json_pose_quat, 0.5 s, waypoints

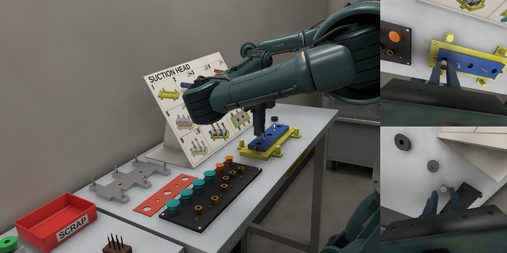R 544 -324 47, -1 0 -100, 72 70 0, 29. L 353 -1 75, 0 1 -100, 1 -100 -1, 15. Base. Camera -67 893 468, 57 -75 -35, -81 -58 -8
{"right": {"position": [0.544, -0.324, 0.047], "rotation": [0.003, -0.388, -0.922, -0.001], "gripper": 0.029}, "left": {"position": [0.353, -0.001, 0.075], "rotation": [0.003, -1.000, -0.006, 0.001], "gripper": 0.015}, "base": [0.000, 0.000, 0.000]}

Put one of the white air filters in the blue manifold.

{"right": {"rotation": [0.003, -0.394, -0.919, -0.004]}, "left": {"position": [0.353, -0.002, 0.064], "rotation": [-0.001, -1.000, -0.007, 0.005], "gripper": 0.005}}
